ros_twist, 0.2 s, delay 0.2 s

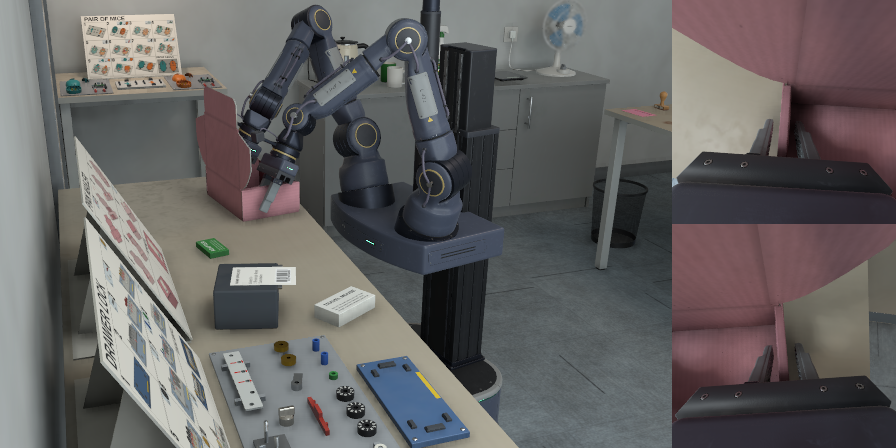R 472 -193 35, 51 -8 -86, -2 -100 9, 30. L 479 37 34, 51 7 -86, -1 -100 -8, 30. Base. Camera 1228 1650 659, -48 -80 -35, -86 51 1

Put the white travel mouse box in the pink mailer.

right_twist: {linear: {x: -0.002, y: -0.002, z: 0.117}, angular: {x: 0.00, y: 0.00, z: 0.00}}
right_gripper: {position: 0.030}
left_twist: {linear: {x: -0.001, y: 0.001, z: 0.115}, angular: {x: 0.00, y: 0.00, z: 0.00}}
left_gripper: {position: 0.030}
cmd_vel: {linear: {x: 0.000, y: 0.000}, angular: {z: 0.00}}
